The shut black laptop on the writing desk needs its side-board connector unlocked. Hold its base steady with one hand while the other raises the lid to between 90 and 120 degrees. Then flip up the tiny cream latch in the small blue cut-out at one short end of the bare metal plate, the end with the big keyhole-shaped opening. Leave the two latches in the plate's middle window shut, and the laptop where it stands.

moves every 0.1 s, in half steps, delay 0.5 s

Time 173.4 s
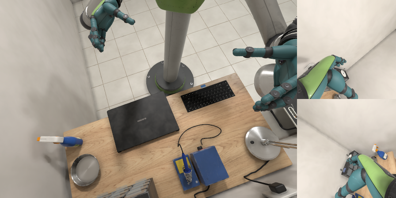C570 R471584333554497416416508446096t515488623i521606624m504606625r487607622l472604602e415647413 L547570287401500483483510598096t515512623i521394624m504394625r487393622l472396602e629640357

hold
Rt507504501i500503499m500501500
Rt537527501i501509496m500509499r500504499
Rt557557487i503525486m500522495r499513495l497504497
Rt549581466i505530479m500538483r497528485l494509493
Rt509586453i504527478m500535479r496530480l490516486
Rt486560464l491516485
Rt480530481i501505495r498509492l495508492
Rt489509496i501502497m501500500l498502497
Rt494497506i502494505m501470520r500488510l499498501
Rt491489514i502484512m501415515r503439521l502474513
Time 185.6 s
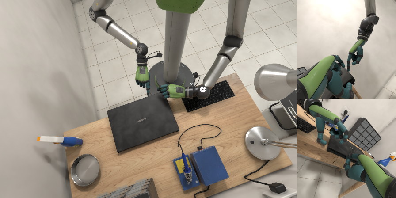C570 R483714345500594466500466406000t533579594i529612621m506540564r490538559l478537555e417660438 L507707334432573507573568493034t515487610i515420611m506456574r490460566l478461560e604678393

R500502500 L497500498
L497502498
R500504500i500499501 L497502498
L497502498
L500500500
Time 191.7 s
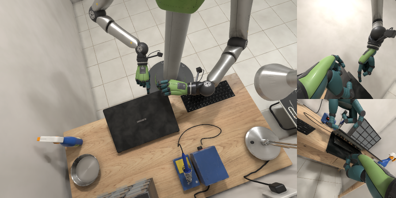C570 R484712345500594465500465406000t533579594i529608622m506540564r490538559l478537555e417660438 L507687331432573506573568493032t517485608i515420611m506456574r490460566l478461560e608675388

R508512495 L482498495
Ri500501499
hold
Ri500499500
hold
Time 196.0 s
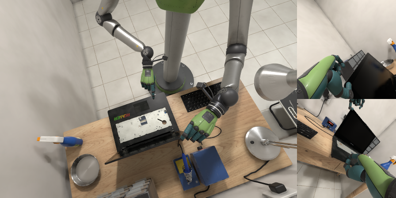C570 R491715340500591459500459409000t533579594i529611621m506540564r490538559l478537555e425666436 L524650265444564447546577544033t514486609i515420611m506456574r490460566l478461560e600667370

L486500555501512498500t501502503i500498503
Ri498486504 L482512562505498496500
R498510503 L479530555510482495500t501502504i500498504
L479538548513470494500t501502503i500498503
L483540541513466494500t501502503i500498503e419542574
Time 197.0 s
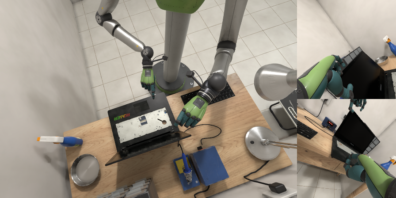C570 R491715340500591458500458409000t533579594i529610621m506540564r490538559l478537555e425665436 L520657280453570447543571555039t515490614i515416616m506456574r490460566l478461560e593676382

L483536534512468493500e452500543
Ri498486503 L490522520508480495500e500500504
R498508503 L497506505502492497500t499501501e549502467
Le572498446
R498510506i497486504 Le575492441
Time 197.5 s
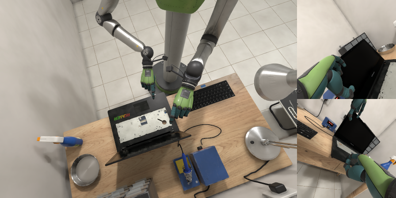C570 R491715340500591458500458409000t533579594i529610621m506540564r490538559l478537555e425666436 L516668290475579444525561575045t515494620i515412622m506456574r490460566l478461560e575681400

Ri497486504 Le574486440
L498500499e570480438
R498510503i498487504 Le566474438
Le561468437
Le557462437
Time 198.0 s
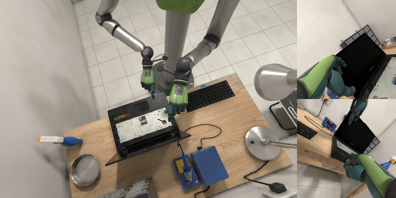C570 R491715340500591459500459409000t533579594i529609621m506540564r490538559l478537555e425665436 L515671294484582445517557580047t515495624i515411625m506456574r490460566l478461560e578681399

Ri499488503 L499502502502498501500t500502501i500498501e541466448
R497508505 L492518516507484497500e494490480
L486534529512472496500t500503500i500497500e449514510
R498510503i499489503 L483542530515468495500
L488546523517466496500
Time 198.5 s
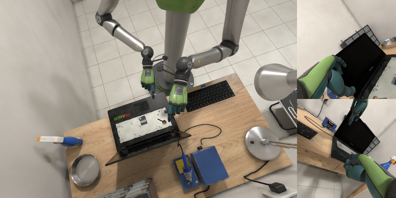C570 R491715340500591459500459409000t533579594i528609622m506540564r490538559l478537555e425665436 L514672294484582445517557580047t515496624i515411625m506456574r490460566l478461560e596675382

L491548513518466497500
Ri499490503 L494550506519468500500
R498508503 L500552496521468501500
L504554490521468504500
Ri499491503 L503552488521470504500
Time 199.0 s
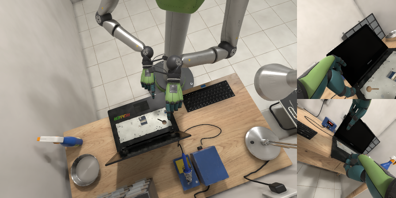C570 R491715340500591459500459409000t533579594i529608622m506540564r490538559l478537555e425665436 L513679299497587450501550587052t515499624i515407625m506456574r490460566l478461560e592674379

L504546490519474503500
Ri498491503 L502528494511484502500
hold
hold
Ri499491503
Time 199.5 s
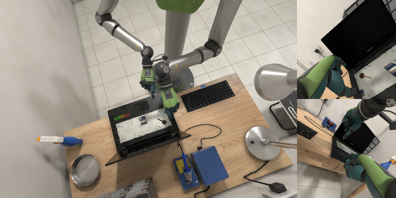C570 R490715340500591459500459409000t533579594i529609622m506540564r490538559l478537555e424665436 L513694300508595468473533591053t515499624i515407625m506456574r490460566l478461560e575676382

L499502497
Ri499492503 L500512493e504496490
L499520490501502498500
L499524487
Ri499493502 L499522487
L500514493
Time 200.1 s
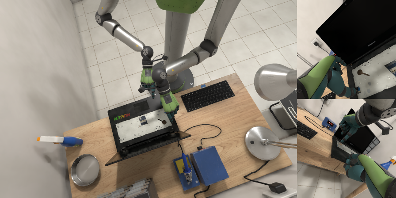C570 R491715340500591459500459409000t533579594i529609622m506540564r490538559l478537555e424665436 L513699299509597476464526590053t515499624i515407625m506456574r490460566l478461560e569675382

hold
hold
hold
R499508502
L501502498501502503500
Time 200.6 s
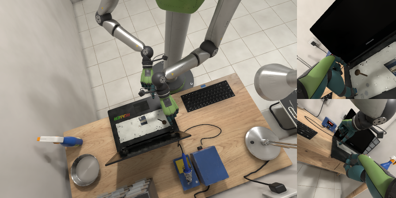C570 R491715340500591459500459409000t533579594i529609622m506540564r490538559l478537555e424665436 L513703297510597476465526590053t515499624i515407625m506456574r490460566l478461560e569674380

L501504498
L504506498
Ri499493502
L503504499
L501504498
L501504498
Ri499493502 L501504498
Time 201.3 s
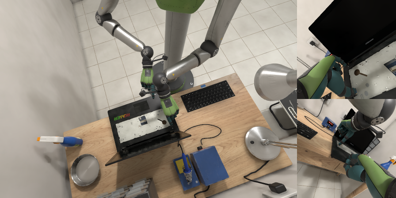C570 R491715340500591459500459409000t533579594i529609622m506540564r490538559l478537555e424665436 L513704296509597476466525590053t515499624i515407625m506456574r490460566l478461560e570674381

L503504499
L503504499
L503504499
R499508502 L503506499
hold
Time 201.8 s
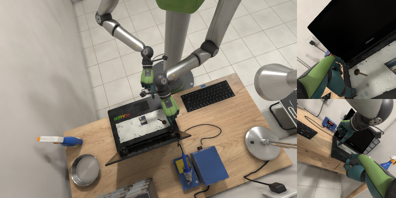C570 R491715340500591459500459409000t533579594i529610621m506540564r490538559l478537555e424665436 L514705296509597476466525590053t515499624i515407625m506456574r490460566l478461560e570674381

L500500500
hold
hold
Lt500501501
hold
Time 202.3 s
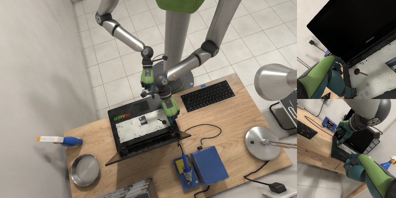C570 R491715340500591459500459409000t533579594i529610621m506540564r490538559l478537555e424665436 L515706296509597476466525590053t515499624i515407625m506456574r490460566l478461560e571674381

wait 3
Ri499493503
hold
L499502502t500501499
hold
Ri499493502 L501502503t500501499
L501502503
L498502503
L498502503
hold
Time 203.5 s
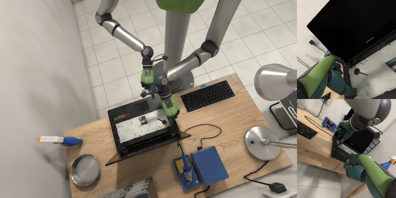C570 R491715340500591459500459409000t533579594i529610622m506540564r490538559l478537555e424665436 L514706296509597476466525590053t515499625i515407625m506456574r490460566l478461560e571674381

hold
L500500500
hold
hold
hold
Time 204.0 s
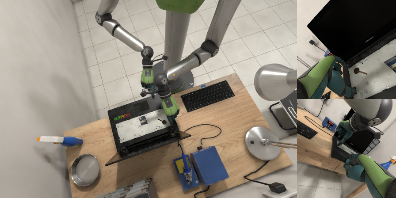C570 R491715340500591459500459409000t533579594i529610621m506540564r490538559l478537555e424665436 L514706297509597476466525590052t515499624i515407625m506456574r490460566l478461560e571675382

Ri500493502 L500502496
L502502494t499501500
L502500494t499501501
L503500492t500499501
hold
Ri499493503 L502502497
Lt500495501
R499508502 L502502497
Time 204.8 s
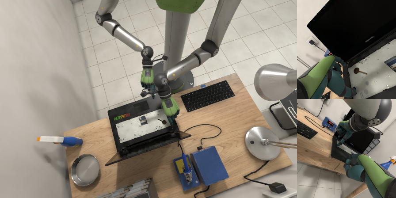C570 R491715340500591459500459409000t533579594i529610621m506540564r490538559l478537555e424665436 L514707296509597476466525590054t515501624i515407625m506456574r490460566l478461560e571675381

Lt500493501
L502500497
Lt500491500
L503498495t500491500
Ri499493502 Lt501490500
Lt501490501
L498498499t500496500
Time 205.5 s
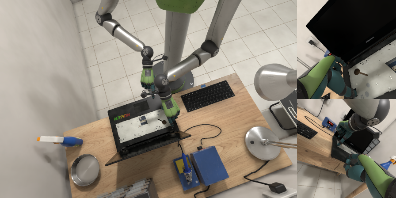C570 R491715340500591459500459409000t533579594i529610621m506540564r490538559l478537555e424665436 L515707295508597476466525591058t515504624i515407625m506456574r490460566l478461560e571674381

Ri498492503 L499498497t500497501
Ri498491503 L500496496
L502494497t500502500
L501488498t500504499
L500484496
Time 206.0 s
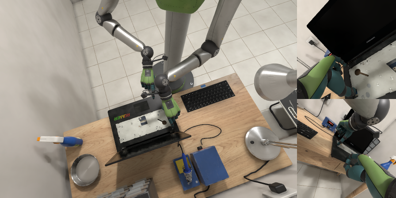C570 R491715340500591459500459409000t533579594i529611621m506540564r490538559l478537555e424665436 L515706295509597476466525590052t515498624i515407625m506456574r490460566l478461560e571674381

Ri498491503 L500476496t500502500
L499472497
L499480497
Ri498490503
L500500500
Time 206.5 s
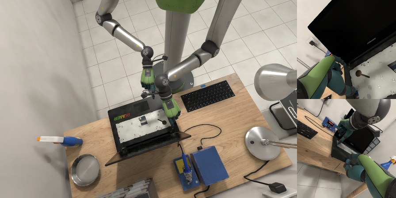C570 R491715340500591459500459409000t533579594i529611621m506540564r490538559l478537555e424665436 L515705294509597476466525590050t515496625i515407625m506456574r490460566l478461560e571674380

hold
R498510503 L499504502
L493514507
R498508503 L489522514498500499500
L492526512
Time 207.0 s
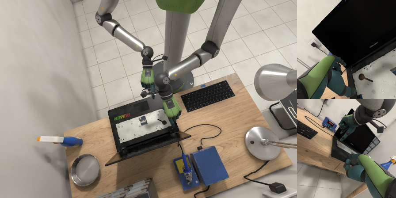C570 R491715340500591459500459409000t533579594i529610621m506540564r490538559l478537555e424665436 L515699293509597476466525590053t515499624i515407625m506456574r490460566l478461560e571673379

L498524506
hold
Ri498489503 L499504502
hold
hold
hold
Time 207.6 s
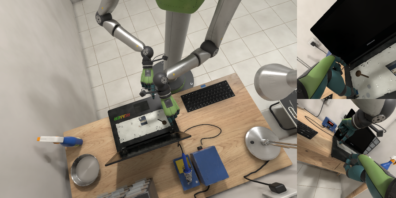C570 R491715340500591459500459409000t533579594i529610621m506540564r490538559l478537555e425665436 L514703295509596475466526590053t515499624i515407625m506456574r490460566l478461560e570674381

L501502498
L502504497503500499500
L504504498
Ri499489504 L503504499
L503504499
L502504497
R498510503 L502504497
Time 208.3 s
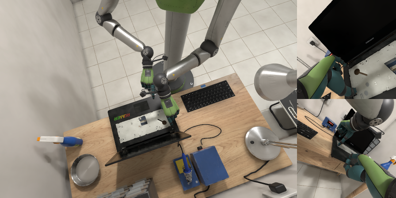C570 R491715340500591459500459409000t533579594i529610621m506540564r490538559l478537555e425665436 L514705296509596475466526590053t515499624i515407625m506456574r490460566l478461560e570674381

Ri498489503 L500500500
hold
hold
hold
hold
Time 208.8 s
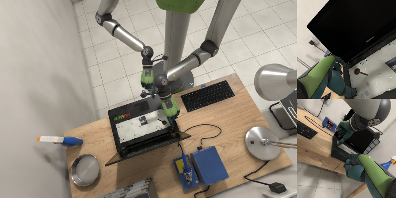C570 R491715340500591459500459409000t533579594i529610621m506540564r490538559l478537555e425665436 L515706295509597476466525591053t515500624i515407625m506456574r490460566l478461560e570674381

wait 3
L499502502
hold
L499502502
L501502503
hold
L499504502
L499504502t499501500
Ri498489503 L499502502t499502500
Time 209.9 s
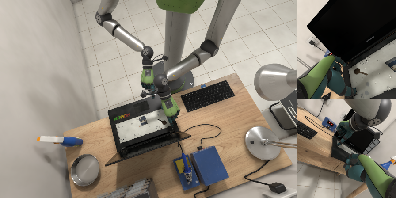C570 R491715340500591459500459409000t533579594i529610621m506540564r490538559l478537555e425666436 L514706296509597477466525590053t515499624i515407625m506456574r490460566l478461560e570674381

hold
R498508503
hold
R498510503 Lt499503499
Ri498489504 Lt500503499
R498508503
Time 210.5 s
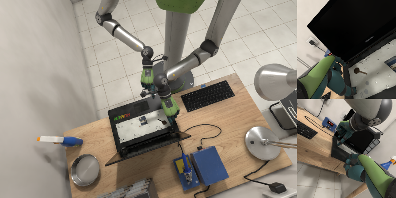C570 R491715340500591459500459409000t533579594i529610621m506540564r490538559l478537555e425666436 L514706296509597477466525591052t515498625i515407625m506456574r490460566l478461560e570675382

L500502500
R498510503
hold
Ri498490503
R498508503 L501502498
Lt500502500
L501502498
Ri498489503
L499502497
Lt499500500
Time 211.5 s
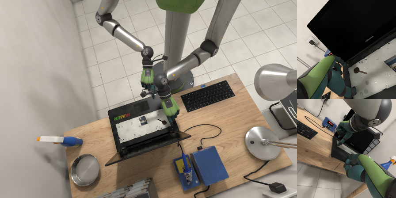C570 R491715340500591459500459409000t533579594i529610622m506540564r490538559l478537555e425666436 L514707296509597477466525591053t515500624i515407625m506456574r490460566l478461560e570675382

Lt500500501
R498510503 Lt500499501
hold
hold
R498508503
Ri499489503 L502504497t500499500
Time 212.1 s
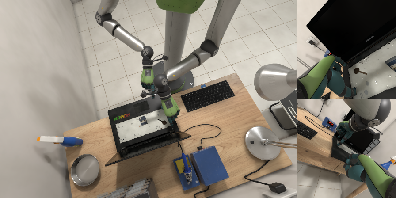C570 R491715340500591459500459409000t533579594i528610621m506540564r490538559l478537555e425666436 L514707296509597477466525591055t515501624i515407625m506456574r490460566l478461560e570674382

Lt501498500
L503502495
L503502495
hold
L501502498t501495500
hold
R498510503i498489503 Lt501494500
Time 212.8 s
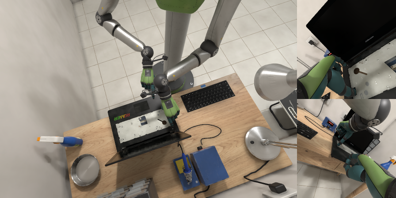C570 R491715340500591459500459409000t533579594i529610621m506540564r490538559l478537555e425666436 L514707296509597477466525591055t514501625i515407625m506456574r490460566l478461560e570674381

hold
R498508503 Lt501493501
hold
hold
R498510503 L501502498t501492501
L500500500
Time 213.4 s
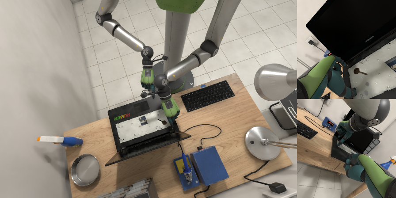C570 R491715340500591459500459409000t533579594i529610621m506540564r490538559l478537555e425666436 L515707295509597477466525591055t515502624i515407625m506456574r490460566l478461560e570674381

Ri498489504 L499500502
Lt501492501
L499502497
Lt502493501
hold
Ri498488503 L500500496
Lt503494501
hold
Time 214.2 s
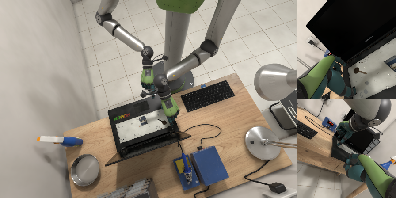C570 R491715340500591459500459409000t533579594i529610621m506540564r490538559l478537555e425666437 L514707296509597477466525591053t515500624i515407625m506456574r490460566l478461560e570675382

hold
hold
Lt504494500
L502500494
Ri498488504
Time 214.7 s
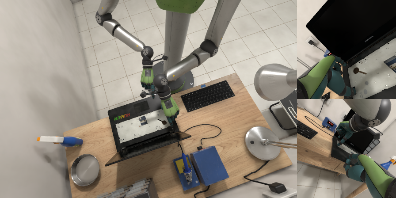C570 R491715340500591459500459409000t533579594i529610621m506540564r490538559l478537555e425666437 L514707296509597477466524591053t514500624i515407625m506456574r490460566l478461560e570674381

L500500496
hold
hold
Lt505492501
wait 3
Lt505491501
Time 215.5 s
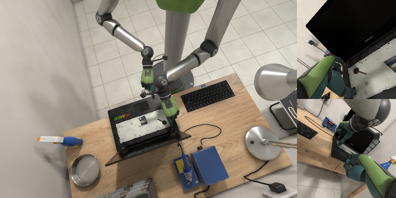C570 R491715340500591459500459409000t533579594i529610621m506540564r490538559l478537555e425666437 L514707296509597477466525591054t514501624i515407625m506456574r490460566l478461560e570674381

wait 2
L500498496
Ri499488503 Lt506491502
L499498497
hold
Ri498488504
L500500496
hold
Lt505492500
hold
